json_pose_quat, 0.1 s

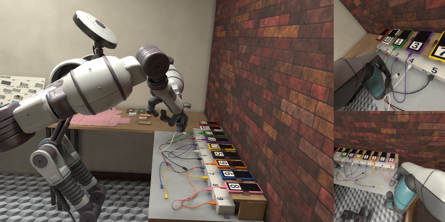R 449 -491 418, -35 49 -80, 90 -6 -43, 9, tips 24 37 133, 26 79 135, 8 54 93. L 592 91 149, -4 -13 -99, -45 -88 14, 0, tips 24 -48 133, 28 -66 137, 9 -56 79. Base. Camera 435 -1366 707, 4 96 -28, 100 -2 6
{"right": {"position": [0.449, -0.491, 0.418], "rotation": [0.317, -0.727, -0.609, -0.027], "gripper": 0.009, "thumb": [0.024, 0.037, 0.133], "index": [0.026, 0.079, 0.135], "middle": [0.008, 0.054, 0.093]}, "left": {"position": [0.592, 0.091, 0.149], "rotation": [0.069, 0.970, -0.234, -0.002], "gripper": 0.000, "thumb": [0.024, -0.048, 0.133], "index": [0.028, -0.066, 0.137], "middle": [0.009, -0.056, 0.079]}, "base": [0.000, 0.000, 0.000]}

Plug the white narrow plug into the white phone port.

{"right": {"position": [0.449, -0.490, 0.418], "rotation": [0.316, -0.727, -0.609, -0.026], "index": [0.026, 0.080, 0.135], "middle": [0.008, 0.054, 0.092]}, "left": {"position": [0.601, 0.139, 0.151], "rotation": [0.081, 0.984, -0.156, -0.016], "thumb": [0.028, -0.071, 0.119], "index": [0.032, -0.043, 0.120]}}
